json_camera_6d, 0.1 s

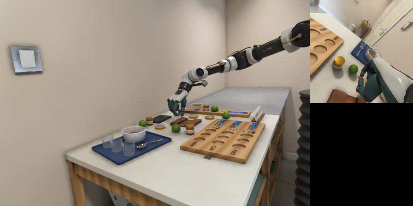R 115 68 958, -4 100 9, -70 4 -71, 0, tips 18 35 106, 19 55 108, 7 44 65, -10 43 57, -22 41 52. Base. Camera 316, -7 -98 -18
{"arm": {"position": [0.115, 0.068, 0.958], "rotation": [0.714, 0.090, -0.695, -0.699, 0.041, -0.713], "gripper": 0.000, "thumb": [0.018, 0.035, 0.106], "index": [0.019, 0.055, 0.108], "middle": [0.007, 0.044, 0.065], "ring": [-0.010, 0.043, 0.057], "little": [-0.022, 0.041, 0.052]}, "base": [0.000, 0.000, 0.000]}

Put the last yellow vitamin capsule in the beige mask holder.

{"arm": {"position": [0.134, 0.071, 0.933], "rotation": [0.829, 0.054, -0.557, -0.559, 0.052, -0.827], "gripper": 0.000, "thumb": [0.018, 0.039, 0.104], "index": [0.020, 0.051, 0.106], "middle": [0.007, 0.044, 0.064], "ring": [-0.010, 0.043, 0.057], "little": [-0.021, 0.041, 0.052]}, "base": [0.000, 0.000, 0.000]}
